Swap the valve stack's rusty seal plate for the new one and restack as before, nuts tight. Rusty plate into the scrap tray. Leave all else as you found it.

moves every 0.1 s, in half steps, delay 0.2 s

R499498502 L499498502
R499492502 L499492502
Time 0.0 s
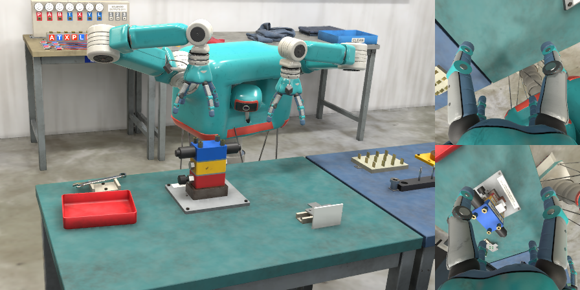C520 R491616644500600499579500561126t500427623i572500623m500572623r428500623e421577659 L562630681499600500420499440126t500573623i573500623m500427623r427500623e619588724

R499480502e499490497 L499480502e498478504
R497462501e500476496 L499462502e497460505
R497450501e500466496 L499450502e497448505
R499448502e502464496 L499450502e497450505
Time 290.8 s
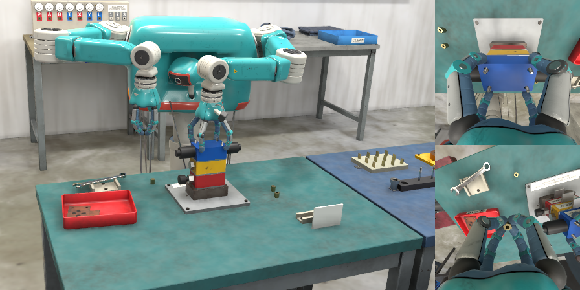C520 R456630628500600500579500439007t500490622i511500623m500511623r488500623e386578649 L501634627498600500464499407097t500556623i556500623m500446623r446500623e560586671

R508496502500502500500 L571494518501402498500t500483500i489500500
R531494499500510500500 L577506521501392498500i489500500m500511500r512500500e575510520
R558492499498518499500 L577506521499390497500t500499500i488500500m500512500r512500500e573508523
R590490496498528499500 L577508519501388498500t500501500i488500500m500512500r512500500e569510526
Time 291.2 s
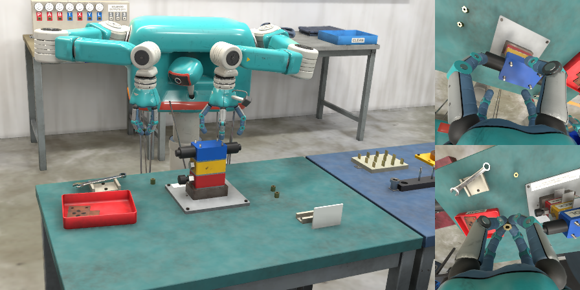C520 R457630628500600500578500438007t500490622i511500623m500511623r488500623e389578648 L513628630498600500519500402075t500542623i548500623m500454623r454500623e573585673

R610488497500536500500 L577510519501388498500t500497500i488500500m500512500r512500500
R614486497500540500500 L577514519501388498500t500488500i488500500m500513500r512500500
R604490496498538499500 L573520519499388497500t500488500i487500500m500513500r512500500
R574500497498530499500 L566528520499390497500t500488500i487500500m500513500r512500500
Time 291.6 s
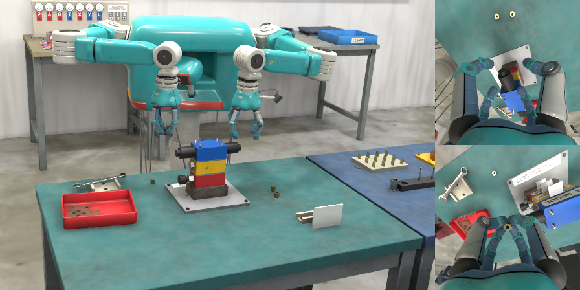C520 R477629627500600501562501422007t500490622i511500623m500511623r488500623e409577644 L530631633499600500585501447060t500540623i535500624m500467624r468500623e587588680

R545508499498520499500 L559538517499392497500t500487500i488500500m500506500r506500500
R518506500 L549548512499394497500t500488500i494500500m500506500r506500500
L541554511499394497500t500494500i495500500e526528524
R499496502500500500500 L532558511498396499500t500498499i497500499m500503499r503500499
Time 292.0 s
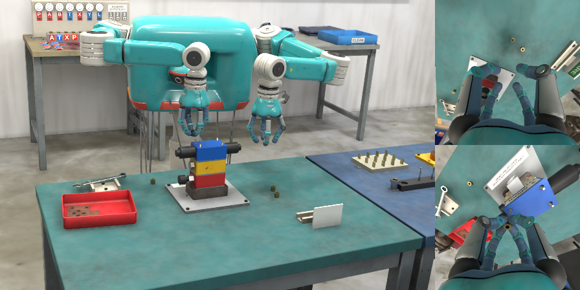C520 R492629627500600500546500411007t500490622i511500623m500511623r488500623e421578644 L544638637500600500597501525032t500524624i521500624m500479624r479500623e597594686

L527562508498396499500t500498500r502500500
L525566507499396497500t500498500r501500500
L523562508499396497500
L518556509498396499500
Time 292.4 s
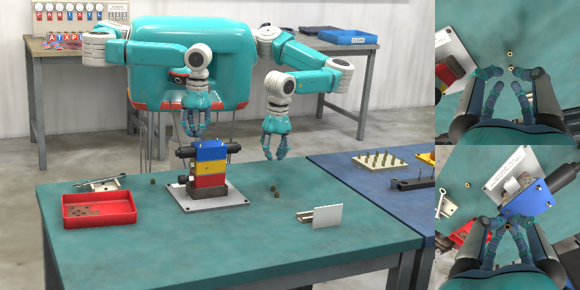C520 R492629627500600500546500411007t500490622i511500623m500511623r488500623e421578644 L551652638500600500552500585023t500519623i518500623m500482623r482500623e601602691

L514542507498408499500
L507522503498446499500
L502504501
L499498502500498500500
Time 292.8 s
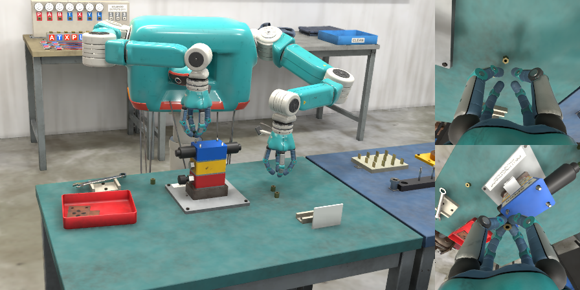C520 R492629627500600500546500411007t500490622i511500623m500511623r488500623e421578644 L555663640500600500485500599022t500518623i518500623m500482623r482500623e601608694

hold
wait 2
R498496504
R500494504 L498496499
hold
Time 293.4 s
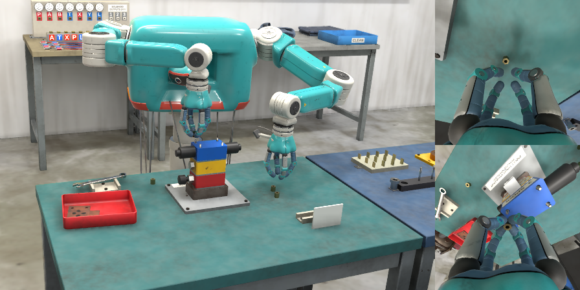C520 R491629627500600500546500411007t500490622i511500623m500511623r488500623e421578644 L555663640500600500483500598022t500518623i518500623m500482623r482500623e601609694

R499496502 L499496502
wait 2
R500500504500470500500
R502504510500430500500
R503508512500408500500
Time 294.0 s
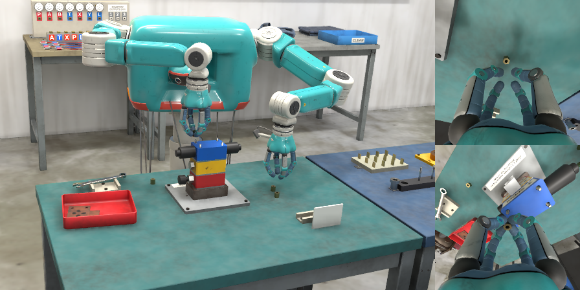C520 R491629627500600500548500412007t500490622i511500623m500511623r488500623e420578644 L554663639500600500483500599022t500518623i518500623m500482623r482500623e601609694

R503510512500404500500
R502510510500430500500
R501510507500470500500
R501508503
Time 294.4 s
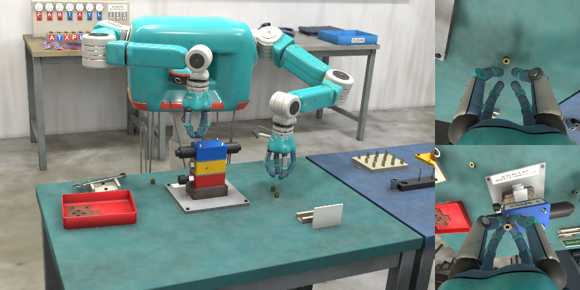C520 R492631629500600500591500458007t500490622i511500623m500511623r488500623e421580644 L554663639500600500483500598022t500518623i518500623m500482623r482500623e601609694

R499508502500500500500
R499506502
hold
hold
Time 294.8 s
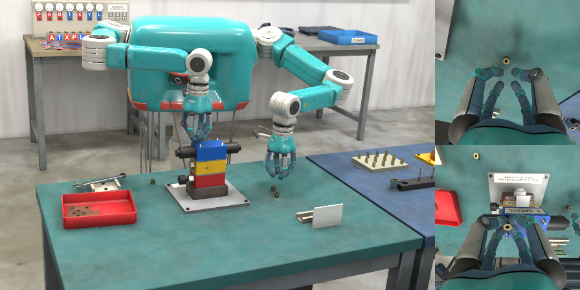C520 R492634629500600500593500464007t500490622i511500623m500511623r488500623e421581644 L554663639500600500483500598022t500518623i518500623m500482623r482500623e601609694

R499498502500550500500 L490514506
R499498502500600500500 L482532509
R499498502500620500500 L482540509
R499498502500620500500 L490534506
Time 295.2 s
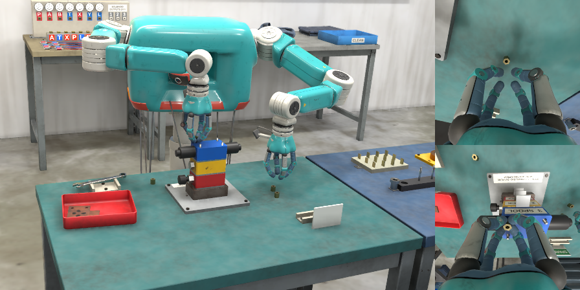C520 R492634629500600500582500443007t500490622i511500623m500511623r488500623e421581644 L553666640500600500483500599022t500518623i518500623m500482623r482500623e600611694

R499498502497622501500 L493532506
R499498502497622501500 L498526504t500495500i496500500m500503500r505500500
R499498502500622500500 L499516502m500504500
R499498502500622500500 Lt500495500i496500501r506500500
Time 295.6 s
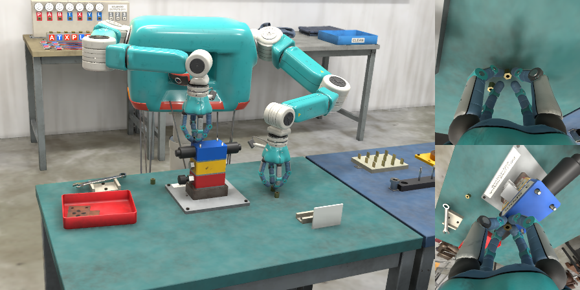C520 R492634629500600500507500400007t500490622i511500623m500511623r489500622e421580644 L551674641500600500483500598022t500518623i518500623m500482623r482500623e599615695

R496498503500622500500t500512493i481501489m501481489r519501488e496490500 L499500502t500495499i495500500m500504500r506500499
R496498503498622499500 Lt500495500i495500500m500504500r506500500e501494498
R498498504498622499500 Lt500495500i499500500m500504501r501500500
R498498504500622500500 Lt500498499i495500498m500503499r504500498
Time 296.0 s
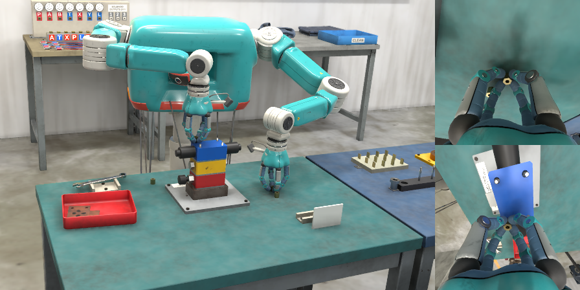C520 R492634629500600500427500432007t500490622i511500623m500511623r489500622e421579644 L551675641500600500483500598012t500512623i514500624m500486623r488500624e599615695

R498498504500622500500 Lt500494496i488500494m500511494r512500493
R498498504499622502500 Lt500489492i481500488m500518488r519500488
R498498504500622500500 Lt500487492i479500487m500519487r520500487
R498498504500622500500 L499496502t500489493m500519488
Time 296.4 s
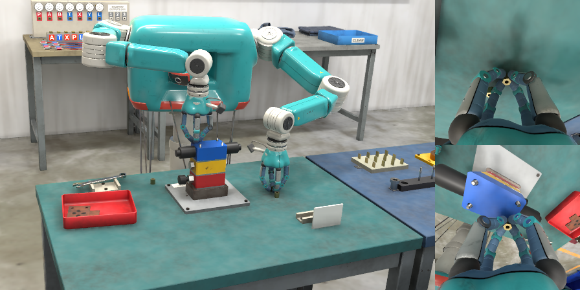C520 R492634629500600500401500515007t500490622i511500623m500511623r489500622e421578644 L551675641500600500483500598009t500510623i512500624m500488623r489500623e599614695

R498498504500622500500 Li481500488
R499498502500622500500
R499498502498622499500
R499498502498620499500
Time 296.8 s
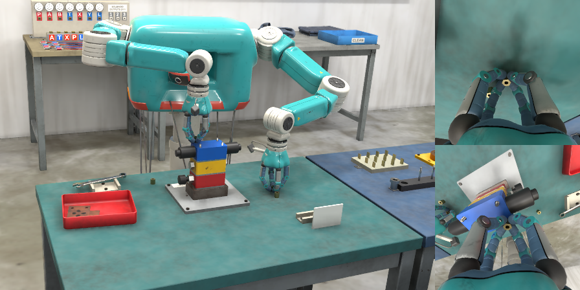C520 R492634629500600500450500586007t500490622i511500623m500510623r489500622e421577645 L551675641500600500483500598008t500509622i512500623m500488623r490500623e599614695

R499498502500622500500
R499498502500622500500
R499498502500622500500
R499498502500622500500
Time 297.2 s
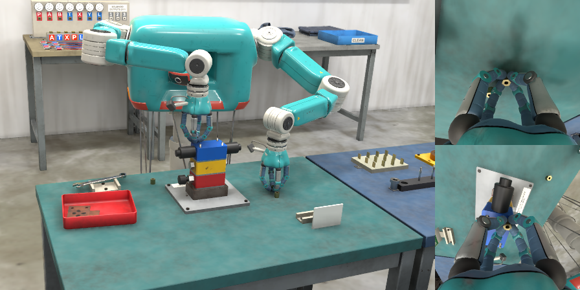C520 R492634629500600500536500593007t500490622i511500623m500511623r489500622e421576645 L551675641500600500483500598008t500509622i512500623m500488623r490500623e599614695

R499498502500622500500
R499498502499614502500t500509495i485501492m501486492r515501492
R499498502499572502500t500503499i495500498m500495498r505500498
R499496502500518500500t500499500i501500500m500501500r499500500 Li481499488r519499488
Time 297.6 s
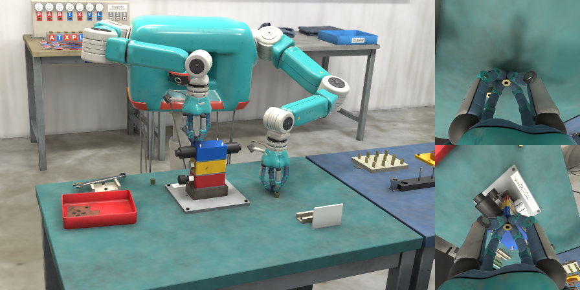C520 R492634629500600500595500531007t500490622i511500623m500511623r489500622e421575645 L551675641500600500483500598008t500509622i512500623m500488623r490500623e599614695

R499496502500456500500t500498500i502500500m500502500r498500500 Li481499488r519499489
R499498502500406500500t500497499i503500499m500503499r497500499 Li481499488r519499489
R499498502500382500500t500496499i504500499m500503499r496500499 Lt500490494i481499488r519499488
R499496502500378500500t500495500i505500500m500505500r496500500 Li481499488r519499488
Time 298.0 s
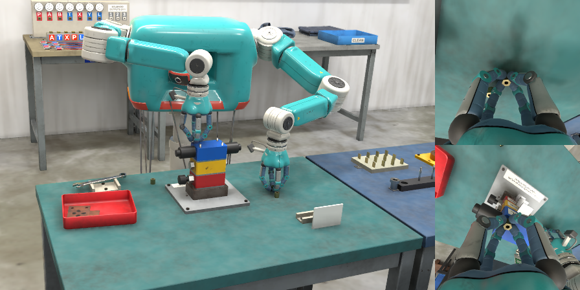C520 R492634629500600500594500534012t500488623i513500624m500513624r486500623e421575645 L551675641500600500483500598008t500509622i511500623m500488623r490500623e599614695

R499496502500378500500m500504500r497500501 Li481499488r519499488
R501496503501378498500m500502500 Li481498488r519498488
R501496503502378501500i501500500 Li481498488r519498488
R499498502500378500500 Li481498488r519498488
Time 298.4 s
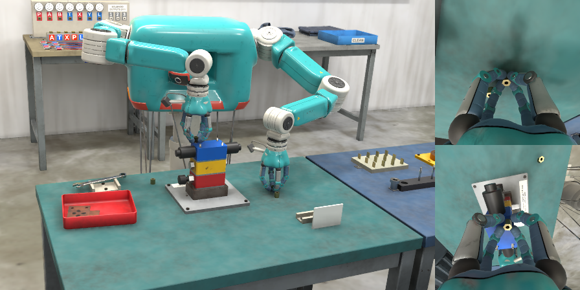C520 R492634629500600500533500594021t500483623i517500623m500518623r483500623e421576645 L551675641500600500483500598008t500509622i511500623m500488623r490500623e599614695

R499498502500378500500 Li481498488r519498488
R499496502500378500500 Li481498488r519498488
R499496502500378500500 Li481498489r519498489
R501498503500378500500 Li481498489r519498489
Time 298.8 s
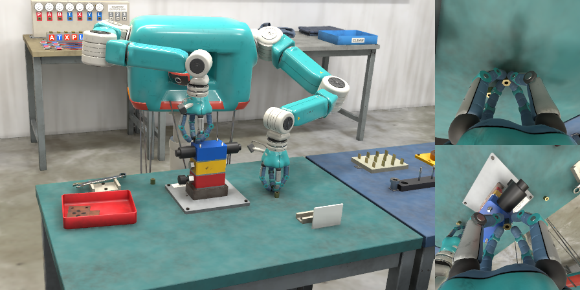C520 R492634629500600500447500585021t500483623i518500623m500518623r482500623e421577644 L551675641500600500483500598008t500509622i511500623m500488623r490500623e599614695

R499496502502378501500 Li481498488r519498488
R499496502502378501500 Li481498488m500520487r519498488
R499498502500378500500 Li481498488r519498488
R501498503501378498500 Li481498488r519498488
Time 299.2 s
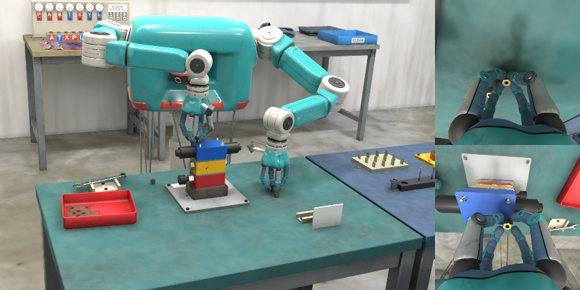C520 R492634629500600500401500511021t500483623i518500623m500518623r482500623e421578644 L551675641500600500483500598008t500509622i512500623m500488623r490500623e599614695

R499496502502378501500 Li481498488r519498488
R499496502500378500500 Li481497488r519497488
R501496503500378500500 Li481497488r519497488
R499498502500378500500 Li481497488r519497488
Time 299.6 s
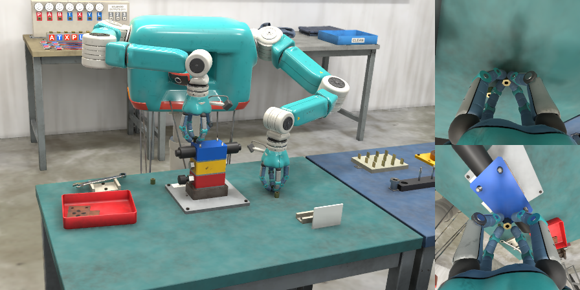C520 R492634629500600500429500429021t500483623i518500623m500518623r482500623e421579644 L551675641500600500483500598008t500509622i512500623m500488622r490500623e599614695

R500498500502376501500 Li481497488r519497488
R499498502502378501500 Li481497488r519497488
R501496503500378500500 Li481497488r519497488
R499496502500378500500t500503500i496500500m500497500r504500500 Li481497488r519497488
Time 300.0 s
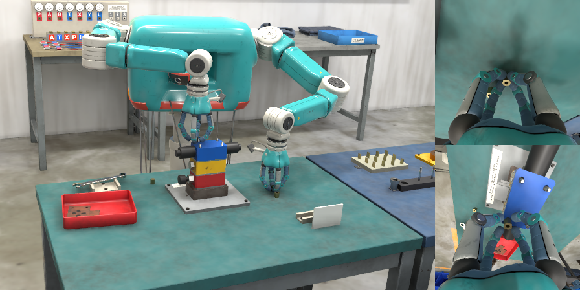C520 R492634629500600500512500401021t500483623i518500623m500518623r482500623e421580644 L551675641500600500483500598008t500509622i512500623m500488622r490500623e599614695

R499496502502378501500t500504500i495500500m500496500r505500500 Li481497488r519497488
R499498502502386501500i495500500m500496500r505500500 Li481497488r519497488
R501498503500428500500t500504500i495500500m500496500r505500500 Li481497488r519497488
R499496502500472500500t500504500i495500500m500496500r505500500 Lt500491494i481497488r519497488
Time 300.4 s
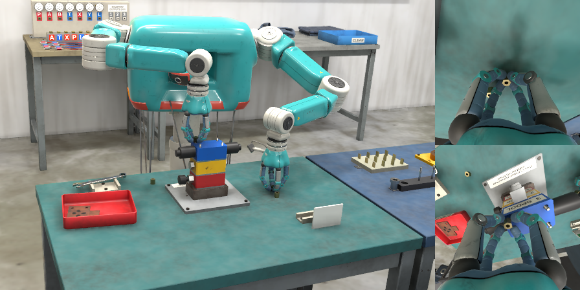C520 R492634629500600500584500446016t500485623i515500623m500515623r485500623e421580644 L551675641500600500483500598008t500509622i512500623m500488622r490500623e599614695

R499496502t500504500i495500500m500495500r505500500 Li481497488r519497488
Rt500500499i498500499m500499499r502500499 Li481497488r519497488
R499498502500510500500t500505497i491500495m500491495r508500495 Lt500491495i481497489r519497488
R499498502500550500500t500510494i484500490m500485491r515500490 L499496502i481497488r519497488
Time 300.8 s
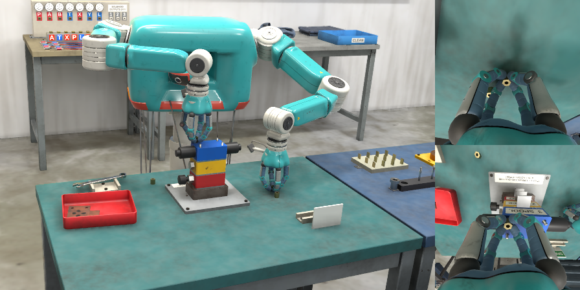C520 R492634629500600500594500466012t500488624i512500624m500513624r489500624e421580644 L551675641500600500483500598008t500509622i512500623m500488622r490500623e599614695

R499498502498594499500t500513493i479500487m500480488r520500488 L499494502i481497488r519497488
R499496502498618499500r519500489 L499488502i481497488m500520487r519497488
R501496503498622499500t500510494i483500489m500485491r515500491 L501482503i481497488r519497488
R501496503500622500500t500509495i485500491m500487493r513500492 L501468503500504500500i481497488r519497488
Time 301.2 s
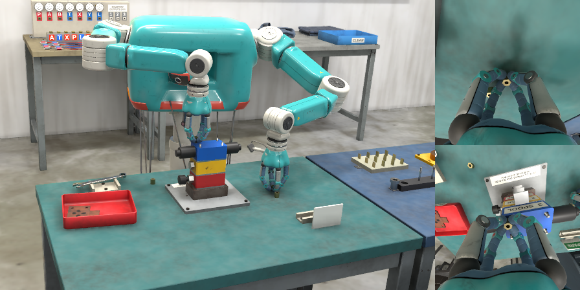C520 R492634629500600500569500428009t500489622i511500623m500511622r490500622e420580644 L551675641500600500483500598008t500509622i512500623m500488622r490500623e599614695

R501496503500622500500t500508496m500488494r512500493 L501452503500506500500i481497488r519497488
R500496500498622499500i485500492 L498426504500510500500i481497488r519497488
R500496500497622501500 L496406509500514500500i481497488r519497488
R500496500498622499500t500510495i484500491m500486492r514500492 L496390514500516500500i481497488r519497488
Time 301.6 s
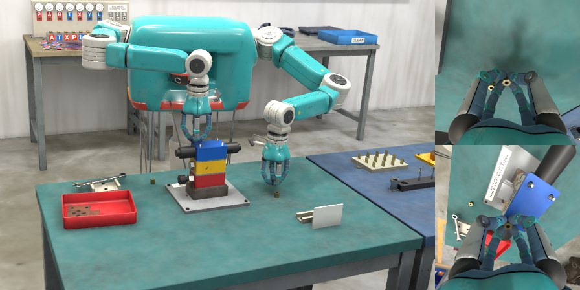C520 R492634629500600500487500401009t500489622i511500623m500512623r490500623e421579644 L551667641500600500486500599008t500509622i512500623m500488622r490500623e600609694

R500496500498622499500t500511494i482500489m500484491r516500490 L494382517500516500500i481497488r519497488
R500496500500622500500t500512493i480500488m501482489r518500489 L493382519501516498500i481497488r519497488
R498496499500624500500 L494390517503514499500i481497488r519497488e505432489
R498496499498624499500 L498412514502510501500i481497488r519497488e507428494
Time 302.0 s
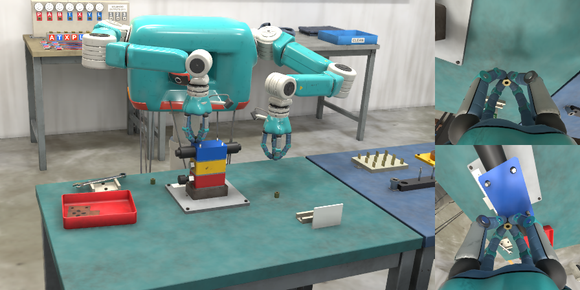C520 R492634629500600500414500448009t500489622i511500623m500512623r490500623e421579644 L550644644500600499498501600008t500509622i512500623m500488622r490500623e603598692

R497496501497622501500m501482489 L498438510500508500500i481497488r519497488e505438498
R497496501499622502500 L497466507i481497488r519497488e505464503
R497496501500622500500 Li481496488r519497488
R497496501498622499500 L499496502i481496488r519496488
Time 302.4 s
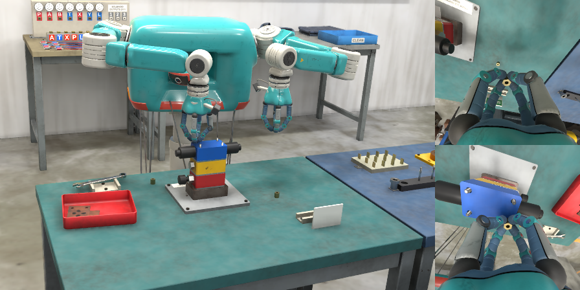C520 R492634629500600500406500535009t500489622i511500623m500511622r490500623e421578644 L549627647500600500505500600008t500509622i512500623m500488622r490500623e604585692

R497496501500622500500 Li481496488r519496488
R497496501500622500500 Li481496488r519496488
R497496501499624502500 Li481496488r519496488
R496496503499622502500 L499498502i481496488r519496488
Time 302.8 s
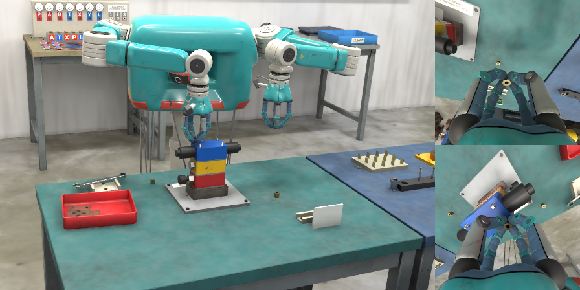C520 R492634629500600500469500595009t500489622i511500623m500511622r490500623e421577644 L549627647500600500505500600008t500509622i512500623m500488622r490500623e604585692

R496496503500622500500 Li481496488r519496488
R496496503498622499500 Li481496488r519496488
R498496504499622502500 Li481496488r519496488
R498496504500622500500 Li481496488r519496488
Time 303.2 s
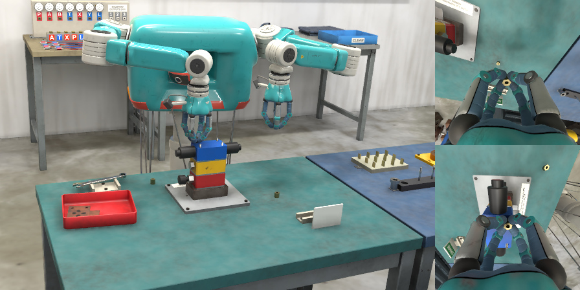C520 R492634629501600500555500584009t500489622i511500623m500511622r490500623e421576645 L549627647500600500505500600008t500509622i512500623m500488622r490500623e604585692

R498496504500614500500t500509495i485499491m501486492r514499492 Li481496488r519496488
R498494504500574500500t500503499i495500498m500495498r505500498 Lt500491495i481496488r519496488
R499494502500520500500t500499500i501500500m500501500r499500500 Li481496488r519496488
R499494502500454500500t500498500i502500500m500502500r498500500 Li481496488r519496488
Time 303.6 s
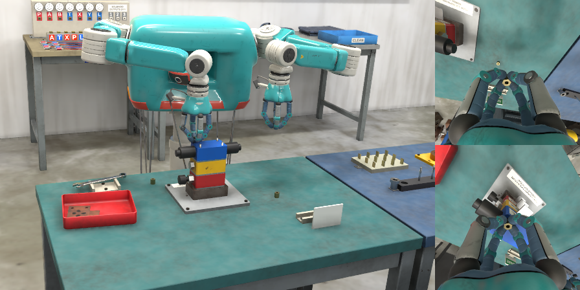C520 R492634629500600500599500516009t500489622i511500623m500512623r490500623e421575645 L549627647500600500505500600008t500509622i512500623m500488622r490500623e604585692

R499496502500406500500t500497499i503500499m500503499r497500499 Li481496488r519496488
R499498502500384500500t500496499i503500499m500503499r496500499 Li481496488r519496488
R499498502500378500500t500497500i503500500 Lt500492496i481496489r519496488
R500498504500376500500i502500500r498500500 Li481496489r519496488
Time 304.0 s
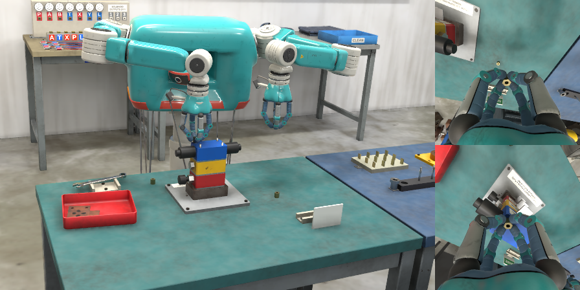C520 R492634629500600500585500553015t500486622i514500623m500515623r487500623e421576645 L549627647500600500505500600008t500509622i512500623m500488622r490500623e604585692

R500498504502378501500t500499501i502500501m500501501r497500501 Li481496488m500521486r519496488
R499498502502378501500i502500500m500501501 Li481496488r519496488
R500496500500378500500t500499501 Lt500491495i481496488m500520487r519496488
R499496502500378500500 Li481496488r519496488
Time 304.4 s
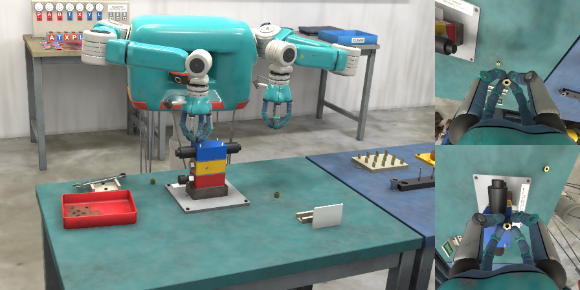C520 R492634629500600501511500599020t500484623i516500623m500517623r484500623e421577644 L549627647500600500505500600008t500509622i512500623m500488622r490500623e604585692

R501496503500378500500t500499500r499500500 Li481496488r519496488
R501498503500378500500 Li481496488r519496488
R499498502500378500500 Li481496488r519496488
R498498504502378501500 Li481496488r519496488
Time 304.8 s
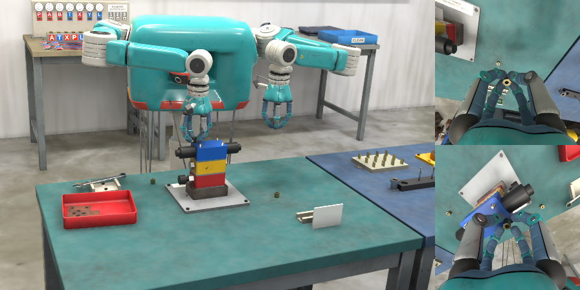C520 R492634629500600500429500571021t500483623i518500623m500517623r483500623e421578644 L549627647500600500505500600008t500509622i512500623m500488622r490500623e604585692

R499498502502378501500 Li481496488r519496488
R499498502501378498500 Li481496488r519496488
R499498502501378498500 Li481496488r519496488
R499496502500378500500 Li481496488r519496488
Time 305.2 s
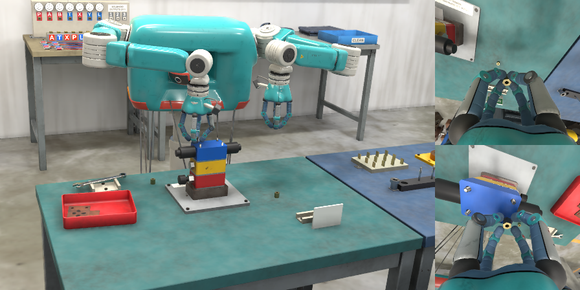C520 R492634629500600500401500489022t500482623i518500623m500517623r482500623e421579644 L549627647500600500505500600008t500509622i512500623m500488622r490500623e604585692

R501496503500378500500 Li481496488r519496488
R501498503500378500500 Li481496488r519496488
R499498502502378501500 Li481496488r519496488
R499496502502378501500 Li481496488r519496488
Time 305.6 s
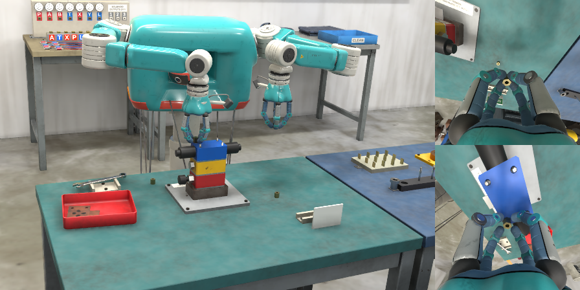C520 R492634629500600500447500415022t500482623i518500623m500517623r482500623e420579644 L549627647500600500505500600008t500509622i512500623m500488622r490500623e604585692

R499496502500378500500 Li481496488r519496488
R499498502500376500500 Li481496488r519496488
R499498502500378500500t500504500i496500500m500496500r504500500 Li481496488r519496488
R501498503502378501500t500505500i495500500m500495500r505500500 Li481496488r519496488
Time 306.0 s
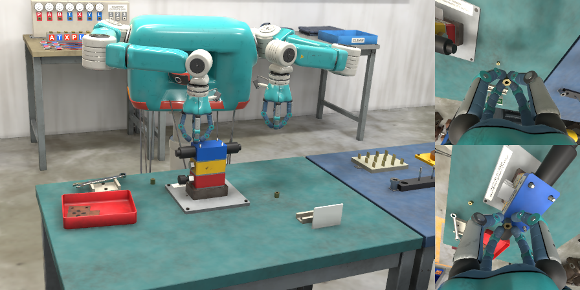C520 R492634629500600500533500406022t500482623i518500623m500517623r482500623e420580644 L549627647500600500505500600008t500509622i512500623m500488622r490500623e604585692

R501498503502386501500t500505500m500495500r505500500 Li481496488r519496488
R499498502500428500500t500505500i495500500m500494500r505500500 Li481496488r519496488
R499496502500472500500t500505500i495500500m500494500r505500500 Li481496488r519496488
R499496502t500505500i499500500m500498500r501500500 Li481496488r519496488
